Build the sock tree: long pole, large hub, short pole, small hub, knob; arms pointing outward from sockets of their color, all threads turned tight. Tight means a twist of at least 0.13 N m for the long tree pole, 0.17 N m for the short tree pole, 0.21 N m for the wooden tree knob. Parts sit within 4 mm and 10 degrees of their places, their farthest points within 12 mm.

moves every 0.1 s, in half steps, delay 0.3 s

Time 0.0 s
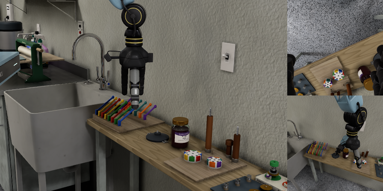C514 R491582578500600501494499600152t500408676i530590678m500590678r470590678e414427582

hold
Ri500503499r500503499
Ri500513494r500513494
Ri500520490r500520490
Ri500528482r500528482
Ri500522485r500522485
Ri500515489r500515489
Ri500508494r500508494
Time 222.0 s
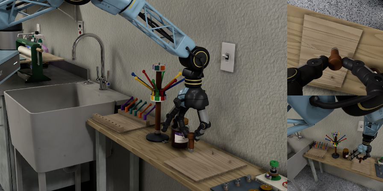C514 R542614580501600501427500568022t500476675i530604672m500522677r470603673e450485545

R471416562501440503500
R472418564499442502500r500498500e480466501
R471418566500448500500
R471420566502458501500
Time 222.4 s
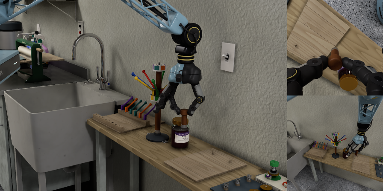C514 R536596593500600501406500534022t500476675i530598675m500522677r470599675e445473547

R473418567501468503500r500498501
R472420569499482502500
R473422571
R471422570
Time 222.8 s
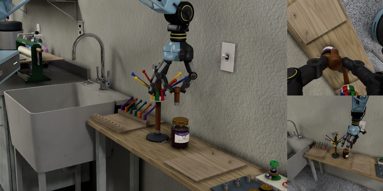C514 R530578607500600501400500496022t500476675i530598675m500522677r470596675e440464548

R473426571e486468531
R474430576
R474434580
R475444585
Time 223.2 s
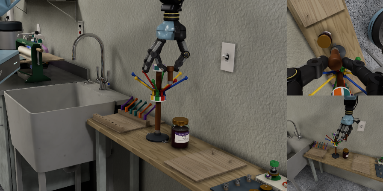C514 R524561622500600500401500488022t500476675i530598675m500522677r470595676e437455555

R477458585
R483484568
R487502546
R494506521
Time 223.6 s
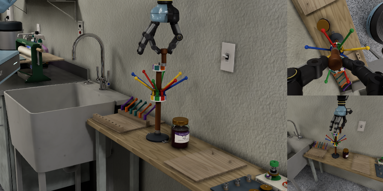C514 R518547639500600500401500488022t500476675i530598675m500522677r470595676e435449564

R498502506
R500500500502500501500
hold
hold
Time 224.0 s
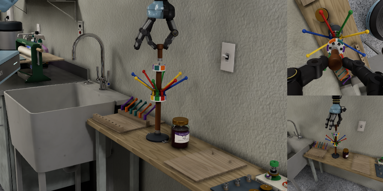C514 R515545650499600500401499488022t500476675i530598675m500522677r470595676e436448571

R498504499
R496508500501500498500
R496510499
R496510499
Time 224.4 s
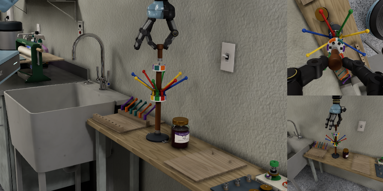C514 R515546650499600501401499488022t500476675i530598675m500522677r470595676e436448570

R498510499
R500510500
R500510500
R499510502
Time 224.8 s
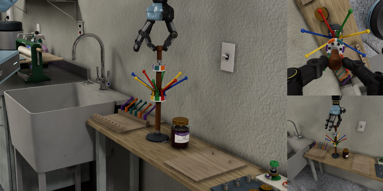C514 R514548650500600501401500488022t500476675i530598675m500522677r470595676e436448570

R499514502
R500500500
hold
hold
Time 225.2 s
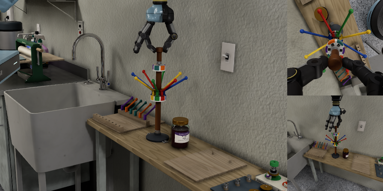C514 R515549649500600501401500488022t500476675i530598675m500521677r470595676e437448570

hold
hold
hold
R499500502500540500500t500517494m500473489
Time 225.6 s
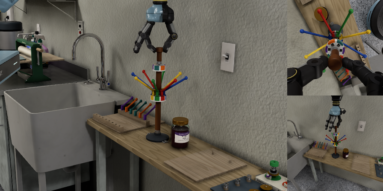C514 R515549649500600501401500488022t500476675i530598675m500521677r470595676e436448570

R499500504500578500500t500515495m500476491
R500500504500592500500t500514495m500478492
R500502504500594500500m500479492
R501502503500594500500t500513495m500480492
R500500504500594500500m500480493e484478532
